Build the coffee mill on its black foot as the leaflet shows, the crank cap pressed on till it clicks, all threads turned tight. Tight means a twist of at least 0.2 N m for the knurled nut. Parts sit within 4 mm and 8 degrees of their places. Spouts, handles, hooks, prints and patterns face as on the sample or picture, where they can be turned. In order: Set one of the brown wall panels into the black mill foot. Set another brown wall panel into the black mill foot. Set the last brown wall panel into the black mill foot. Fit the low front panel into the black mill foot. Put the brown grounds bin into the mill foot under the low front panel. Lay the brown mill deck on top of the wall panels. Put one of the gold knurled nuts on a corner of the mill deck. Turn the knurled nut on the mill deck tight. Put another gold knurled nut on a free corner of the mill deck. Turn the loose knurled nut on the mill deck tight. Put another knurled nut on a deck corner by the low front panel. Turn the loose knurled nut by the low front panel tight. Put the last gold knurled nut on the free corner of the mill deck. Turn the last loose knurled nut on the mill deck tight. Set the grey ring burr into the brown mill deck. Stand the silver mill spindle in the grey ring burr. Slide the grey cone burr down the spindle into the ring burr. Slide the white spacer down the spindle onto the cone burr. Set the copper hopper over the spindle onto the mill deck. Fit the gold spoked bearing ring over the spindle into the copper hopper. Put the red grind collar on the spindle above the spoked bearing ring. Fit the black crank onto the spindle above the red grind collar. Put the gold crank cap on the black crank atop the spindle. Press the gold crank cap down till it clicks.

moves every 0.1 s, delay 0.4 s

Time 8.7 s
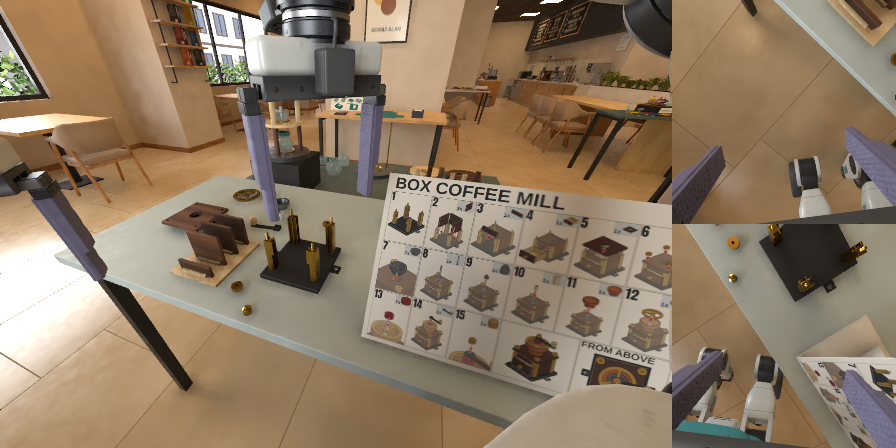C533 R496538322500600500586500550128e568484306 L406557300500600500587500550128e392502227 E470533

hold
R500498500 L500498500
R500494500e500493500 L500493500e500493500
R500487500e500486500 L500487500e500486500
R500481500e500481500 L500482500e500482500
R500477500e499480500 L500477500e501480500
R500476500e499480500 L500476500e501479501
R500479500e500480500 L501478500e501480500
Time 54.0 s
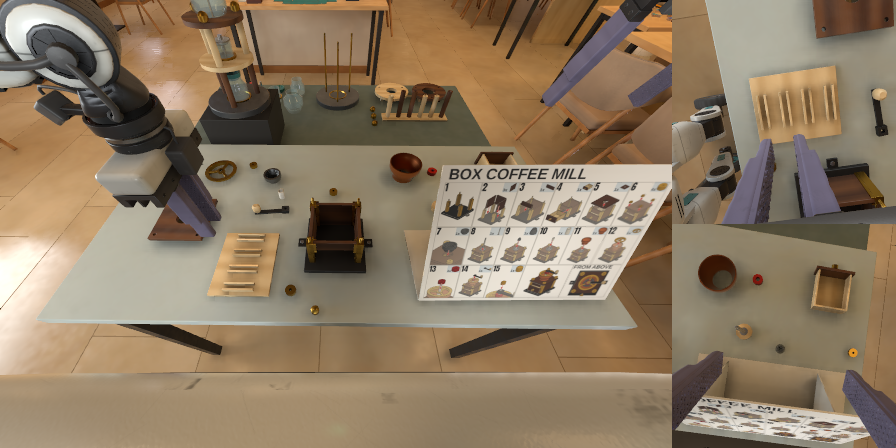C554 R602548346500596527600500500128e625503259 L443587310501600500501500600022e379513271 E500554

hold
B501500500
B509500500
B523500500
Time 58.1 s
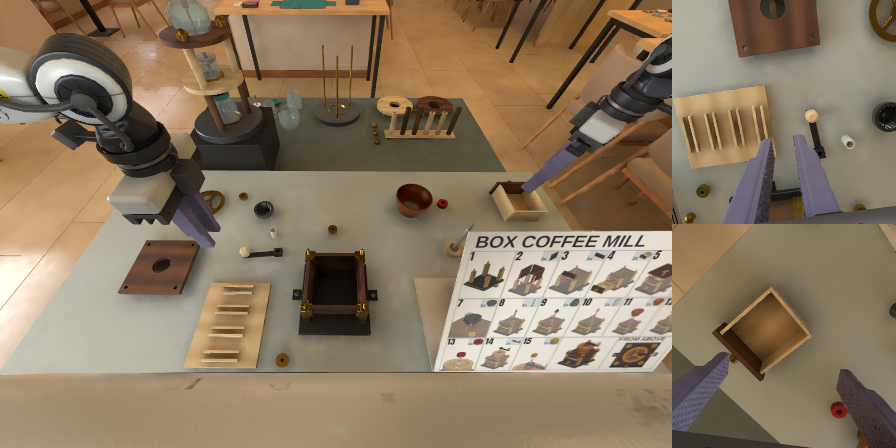C554 R625604360492599513416500446115e619524278 L442593310500600500501500600022e379515271 E500554

R505510504503514500500e503508497
Re501502500
hold
hold
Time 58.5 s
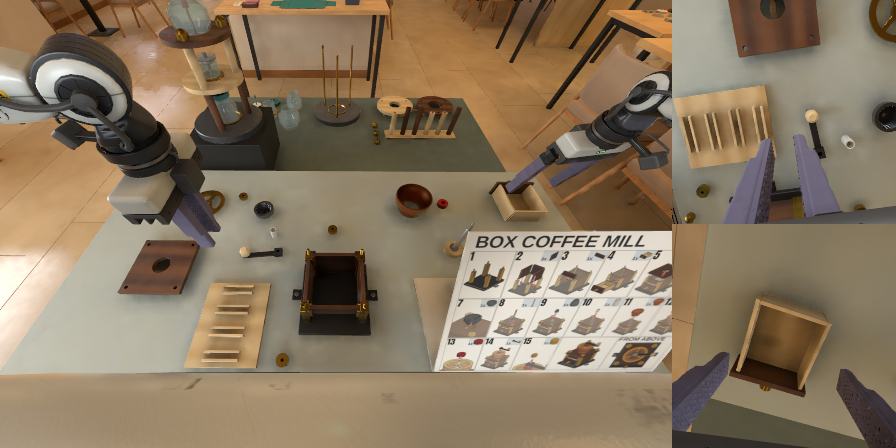C554 R630615363498597523400500493115e621528276 L442592310500600500501500600022e379515271 E500554

R500508499
R499517499499500500500
R499522499
R499522500
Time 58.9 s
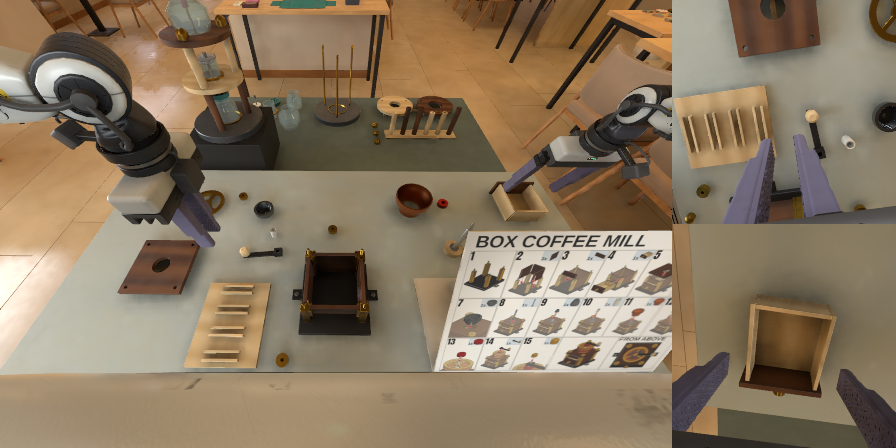C554 R631616364500597525400500501115e621529276 L442592310500600500501500600022e379515271 E500554

R500520500
R500516500
R500509500
hold
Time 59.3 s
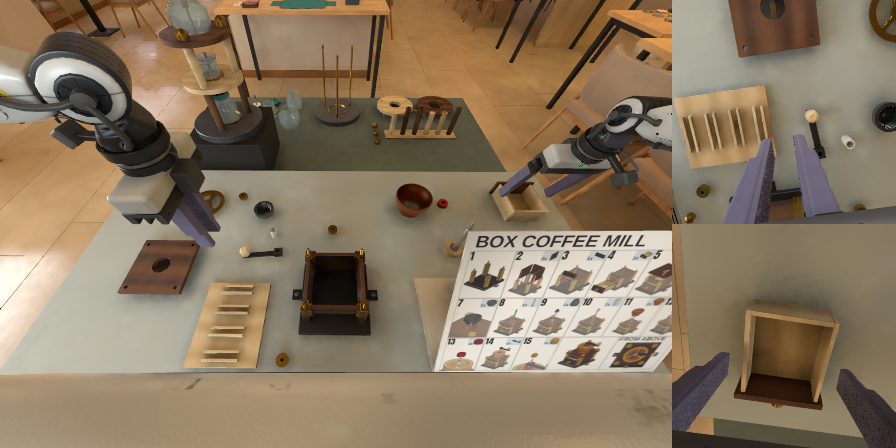C554 R631624364500597524400500501115e620533278 L442592310500600500501500600022e379515271 E500554

hold
R500500500500500500460
R500500500500500500460
R500500500500500500460
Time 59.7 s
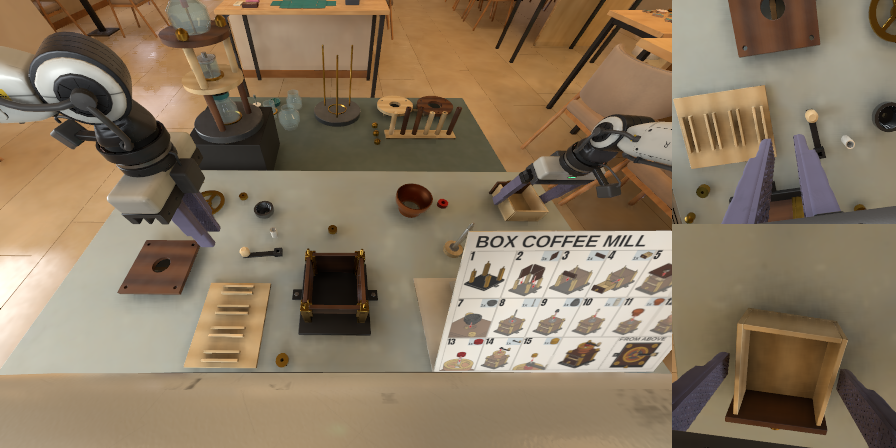C554 R630629364500597524400500501115e619535279 L442592310500600500501500600022e379515271 E500554

R500500500500500500460
R500500500500500500460
R500500500500500500490
R500500500500500500490
R500500500500500500490
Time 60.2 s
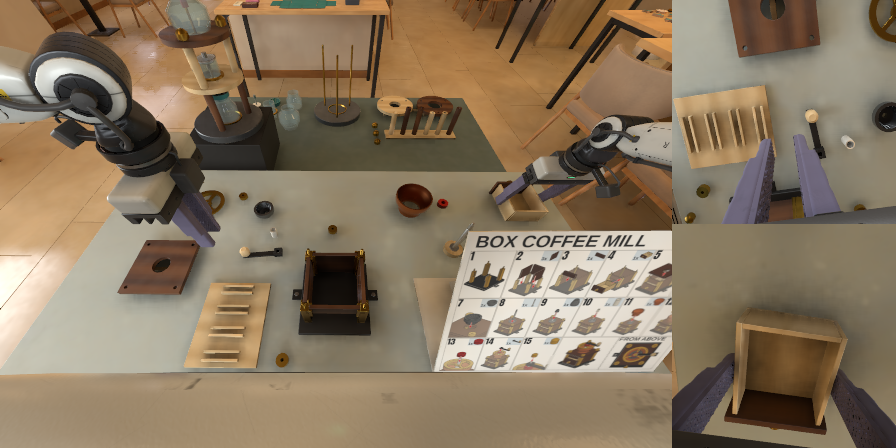C554 R631629364500597524400500501091e619535279 L442592310500600500501500600022e379515271 E500554

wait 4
R495486499500497500500
R487472497500492500500
R472470493500482500500
R458475489500472500500
R451479488500468500500
R448481488500466501500
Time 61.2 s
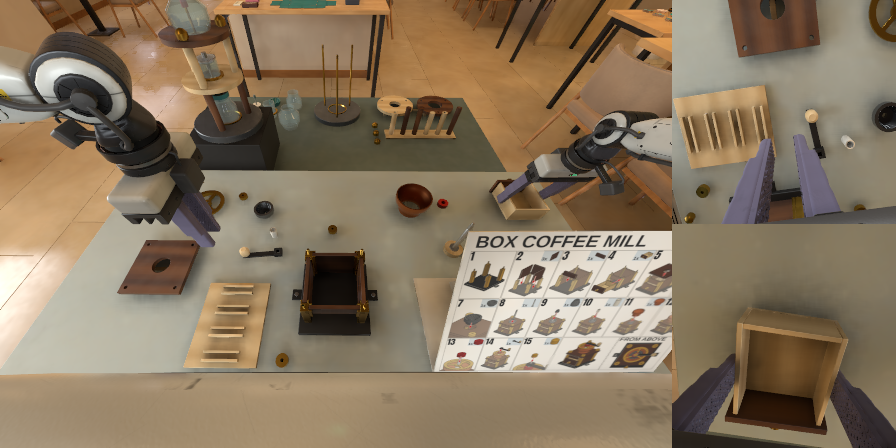C554 R628623363499597524400500495091e621532276 L442592310500600500501500600022e379515271 E500554

R448481487499466501500
R448481487499466501500
R448482487500466500500e494490507
R449482486500467500500
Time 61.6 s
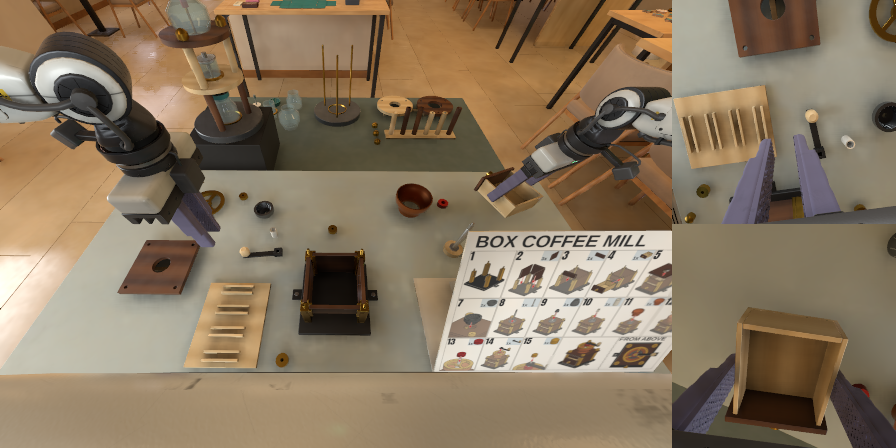C554 R607613358489597522413501450091e624527272 L442592310500600500501500600022e379515271 E500554

R449483486499467501500
R449487486499466501500
R448495486500465500500
R448503485500465500500
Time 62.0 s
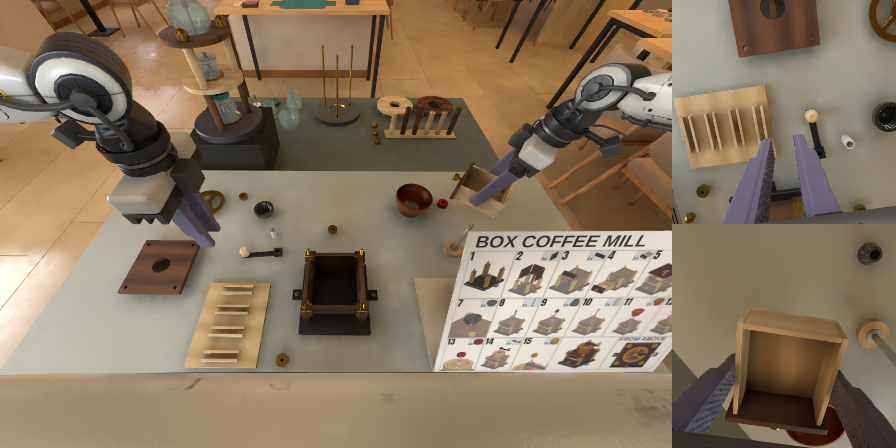C554 R584605352480597513450501413091e622523274 L442592310500600500501500600022e379515271 E500554

R449507485499465500500
R449510486500465501500e473501524
R450513486500466501500e470503524
R453518487500468500500
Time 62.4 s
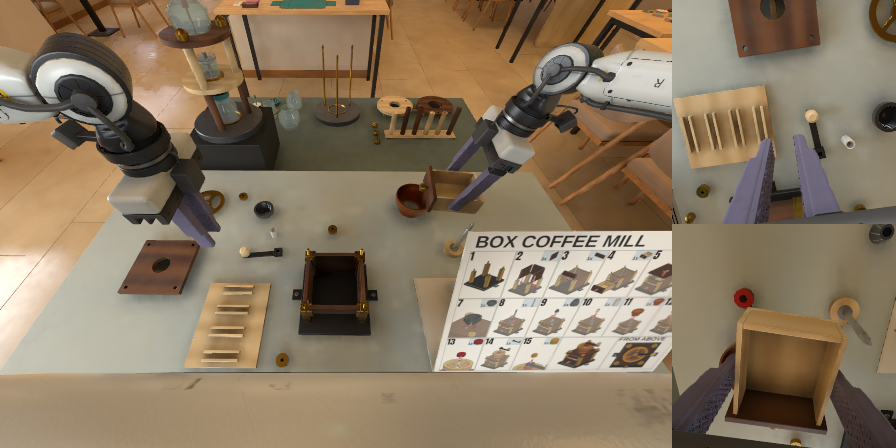C554 R561603346476597500502500400091e615523282 L442592310500600500501500600022e379515272 E500554

R461529489500473500500
R471539492500479501500
R483541495500487501500
R491536498500494500500
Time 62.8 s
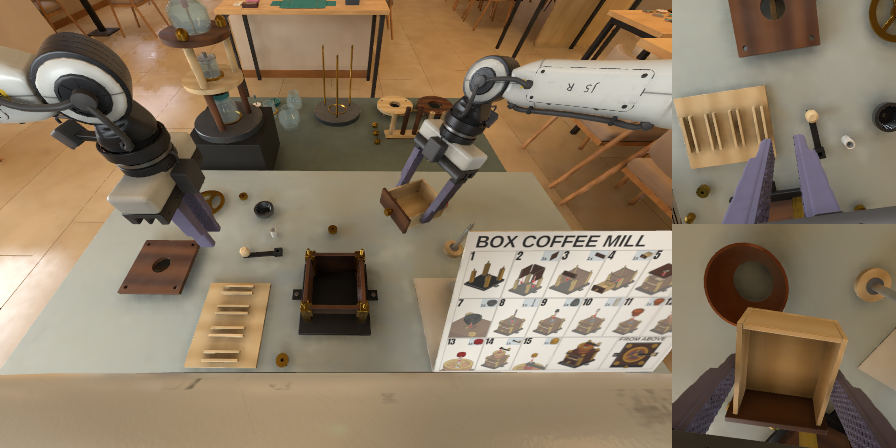C554 R539609339479597487552500415091e601525293 L442592310500600500501500600022e379515272 E500554

R496524500501498500500
R500513500
R500505500
hold
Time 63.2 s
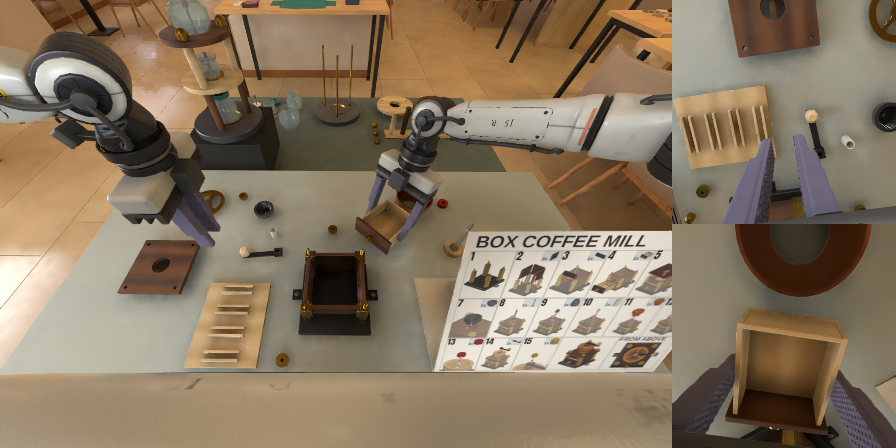C554 R530626337482597482570500429091e592535299 L442592310500600500501500600022e379515271 E500554

R500501500
hold
hold
R501501500500500500533
hold
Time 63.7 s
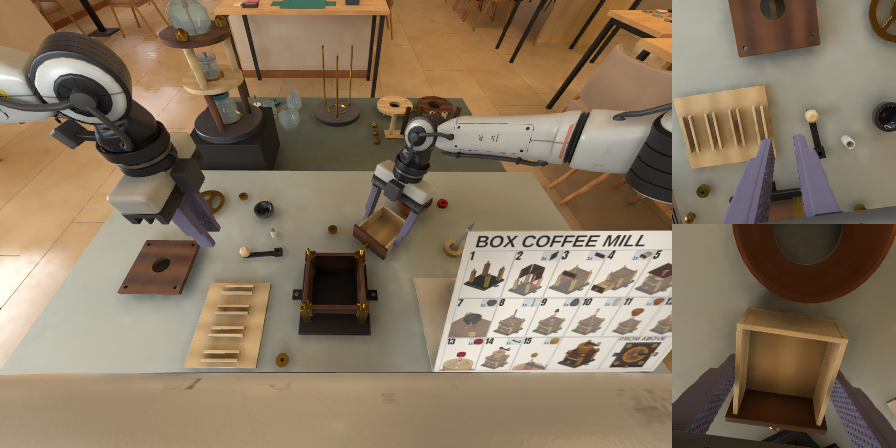C554 R530629337482597483570500429091e591537299 L442592310500600500501500600022e379515272 E500554

hold
R500501499
hold
hold
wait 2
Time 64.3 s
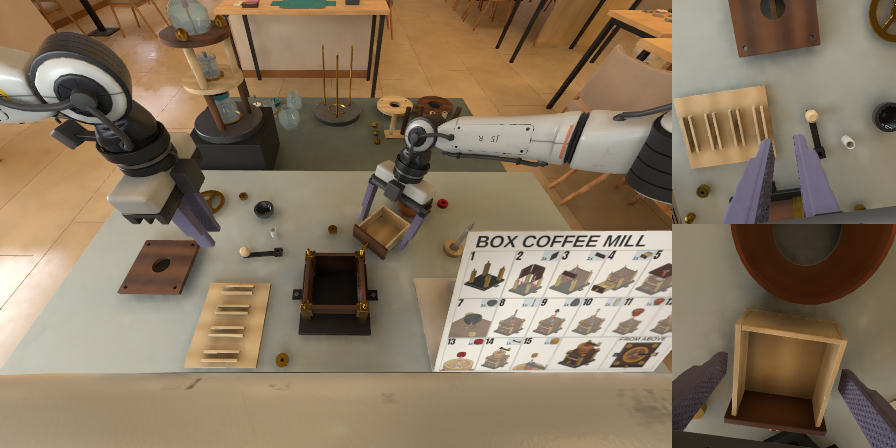C554 R530629337482597483570500429124e591537299 L442592310500600500501500600022e379515271 E500554

R494500495503500497500
R488500489506500494500
R483500484508500492500
R481501483509500491500e481481507
R483502484508500492500e479483507
R487502488506500493500e483491505
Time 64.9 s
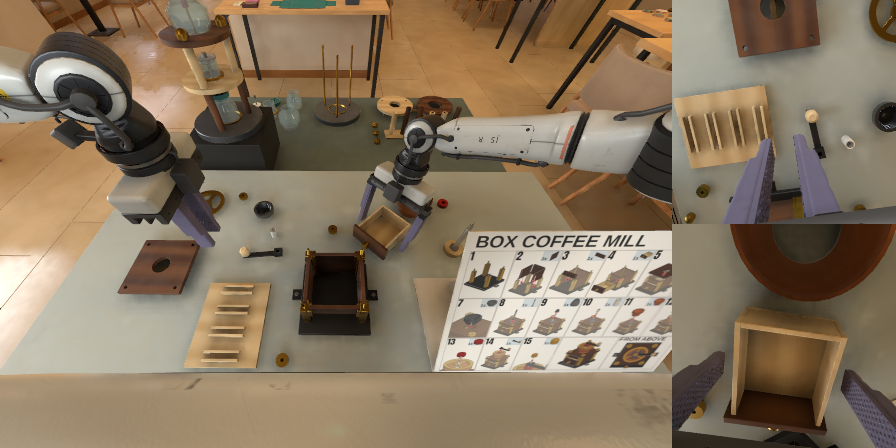C554 R528630335485598486570500429124e590535299 L442592310500600500501500600022e379515271 E500554

R493501494
hold
R501501499500500500500
R500500500500500500460
